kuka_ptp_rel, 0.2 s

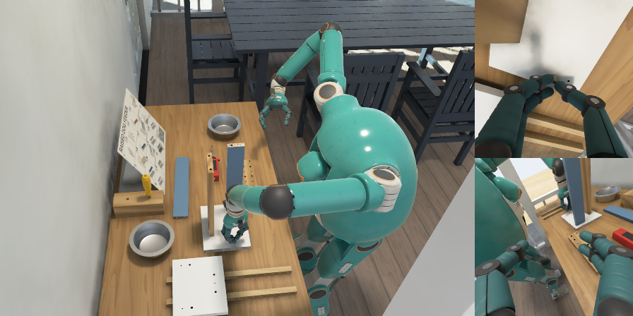R joints 75 128 -119 120 3 67 147, 203 -346 232, 25 92 -30, 90 -33 -28, 79, tips 0 -49 145, 12 48 147, -12 48 147. L joints 109 38 -118 101 98 -47 97, 421 83 54, -1 0 -100, -95 -32 1, 0, tips 0 9 145, 12 -8 146, -12 -7 146. Torso joints 475. Base. Camera 573 957 1283, -12 -72 -68, -99 13 4

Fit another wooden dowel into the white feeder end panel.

R: GRIP(80.3)
L: PTP_REL {A1 0.10, A2 0.09, A3 0.05, A4 0.12, A5 0.05, A6 -0.07, A7 0.01}
L: GRIP(0.0)
